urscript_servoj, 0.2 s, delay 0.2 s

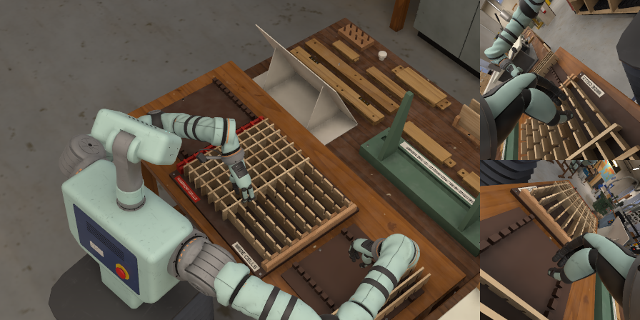R joints 20 82 -10 87 148 -98 -46, 418 -445 87, 1 0 -100, 20 98 0, 12, tips 13 27 104, 18 52 105, 4 52 105. L joints 69 20 -45 111 110 -102 22, 337 -87 151, 0 0 -100, 20 98 0, 20, tips 12 -23 104, 18 -56 105, 3 -55 106. Torso joints 249. Base. Camera -418 -753 1585, 46 41 -78, 66 -75 0
servoj([0.3425, 1.4251, -0.1696, 1.5153, 2.5801, -1.7164, -0.8114]) # right
rq_move(218) # right
set_thumb([0.013, 0.027, 0.104]) # right
set_index([0.018, 0.052, 0.105]) # right
set_middle([0.004, 0.052, 0.105]) # right
servoj([1.2058, 0.3494, -0.7770, 1.9430, 1.9197, -1.7723, 0.3907]) # left
rq_move(191) # left
set_thumb([0.012, -0.023, 0.104]) # left
set_index([0.018, -0.056, 0.105]) # left
set_middle([0.003, -0.055, 0.106]) # left
set_torso([0.249])
set_base([0.000, 0.000, 0.0000])

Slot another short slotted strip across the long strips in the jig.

servoj([0.3161, 1.4197, -0.1594, 1.3296, 2.6340, -1.8263, -0.9376]) # right
rq_move(217) # right
set_middle([0.004, 0.051, 0.105]) # right
servoj([1.2056, 0.3504, -0.7767, 1.9431, 1.9207, -1.7727, 0.3902]) # left
rq_move(189) # left
set_thumb([0.012, -0.022, 0.105]) # left
set_index([0.017, -0.056, 0.105]) # left
set_base([0.000, 0.000, 0.0002])
